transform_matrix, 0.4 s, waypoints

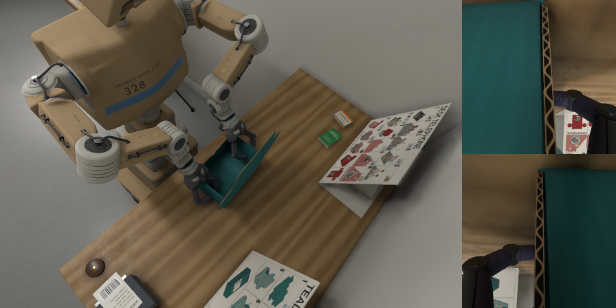R 511 -122 853, 64 4 -76, -4 100 2, 4, tips 0 -9 129, 0 12 129. L 502 95 865, 67 1 -74, -3 100 -2, 20, tips 0 16 129, 0 -20 130. Base. Camera 694 -359 1755, -24 40 -88, 76 64 8
right matrix: -0.764 -0.044 0.643 0.511 -0.021 0.999 0.044 -0.122 -0.645 0.020 -0.764 0.853; gripper: 0.004; thumb: 0.000 -0.009 0.129; index: 0.000 0.012 0.129
left matrix: -0.741 -0.033 0.671 0.502 -0.037 0.999 0.008 0.095 -0.671 -0.019 -0.742 0.865; gripper: 0.020; thumb: 0.000 0.016 0.129; index: 0.000 -0.020 0.130
base: 0.000 0.000 0.000

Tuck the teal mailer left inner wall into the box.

right matrix: -0.735 -0.039 0.677 0.512 -0.018 0.999 0.039 -0.124 -0.678 0.016 -0.735 0.842; gripper: 0.000; thumb: 0.000 0.007 0.118; index: 0.000 -0.012 0.112
left matrix: -0.742 -0.041 0.669 0.501 -0.043 0.999 0.014 0.097 -0.669 -0.019 -0.743 0.864; gripper: 0.017; thumb: 0.000 0.013 0.130; index: 0.000 -0.020 0.131
